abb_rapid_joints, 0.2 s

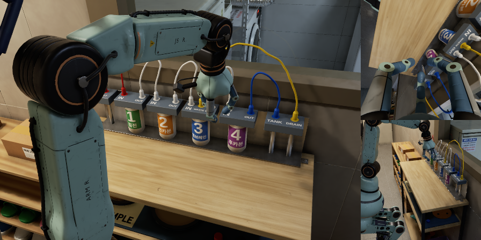R joints 22 -9 99 10 65 -24, 425 -124 240, 23 -1 -97, 97 0 23, 30, tips 0 -23 147, 20 11 147, -20 12 146. Torso joints 53. Base. Camera -277 -303 718, 76 31 -57, 34 -94 -5
MoveAbsJ [22.1,-9.3,99.1,10.3,65.1,-24.4], vmax, fine, tool0;
g_MoveTo 30.3;
Set_thumb [0.0,-22.9,146.6];
Set_index [20.4,11.4,146.8];
Set_middle [-19.8,12.0,146.2];
Set_torso [53.0];
Set_base [0.0,0.0,0.0];

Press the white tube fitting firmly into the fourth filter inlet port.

MoveAbsJ [22.9,-10.5,99.4,10.3,67.0,-24.9], vmax, fine, tool0;
g_MoveTo 30.9;
Set_thumb [0.0,-23.4,146.5];
Set_index [20.5,11.4,146.8];
Set_middle [-20.4,12.3,146.5];
Set_base [-0.1,-0.1,0.0];
